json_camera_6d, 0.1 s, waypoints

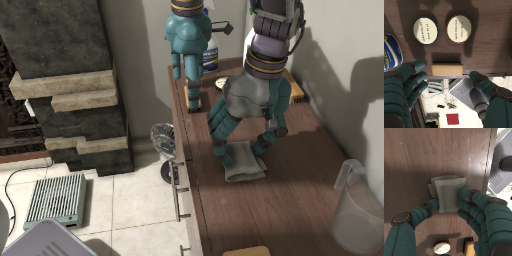R 130 50 820, -9 75 66, -99 1 -14, 58, tips 0 -43 231, 37 43 234, 0 43 234, -37 44 234. L -4 -134 975, 3 74 67, 10 67 -74, 131, tips 0 81 232, 37 -78 235, 0 -78 235, -37 -78 234. Camera 631, -4 -74 -67
{"right": {"position": [0.130, 0.050, 0.820], "rotation": [0.112, 0.666, -0.738, -0.990, 0.007, -0.144], "gripper": 0.058, "thumb": [0.000, -0.043, 0.231], "index": [0.037, 0.043, 0.234], "middle": [0.000, 0.043, 0.234], "ring": [-0.037, 0.044, 0.234]}, "left": {"position": [-0.004, -0.134, 0.975], "rotation": [0.994, -0.092, 0.056, 0.104, 0.668, -0.737], "gripper": 0.131, "thumb": [0.000, 0.081, 0.232], "index": [0.037, -0.078, 0.235], "middle": [0.000, -0.078, 0.235], "ring": [-0.037, -0.078, 0.234]}}

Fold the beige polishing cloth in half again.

{"right": {"position": [0.130, 0.047, 0.817], "rotation": [0.122, 0.671, -0.731, -0.992, 0.075, -0.097], "gripper": 0.058, "thumb": [0.000, -0.044, 0.231], "index": [0.037, 0.042, 0.234], "middle": [0.000, 0.042, 0.234], "ring": [-0.037, 0.044, 0.233]}, "left": {"position": [-0.004, -0.134, 0.975], "rotation": [0.994, -0.087, 0.061, 0.104, 0.667, -0.738], "gripper": 0.132, "thumb": [0.000, 0.081, 0.232], "index": [0.037, -0.079, 0.235], "middle": [0.000, -0.079, 0.235], "ring": [-0.037, -0.079, 0.234]}}
